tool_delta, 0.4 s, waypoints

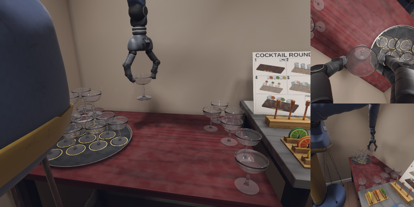R -63 161 823, 1 100 1, -92 1 -39, 80, tips 0 -53 176, 15 48 178, -15 49 178. Camera 446, -1 34 94, 100 3 0

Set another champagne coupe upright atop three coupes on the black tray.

R502640449499500497486t500511499i500492499m500492499
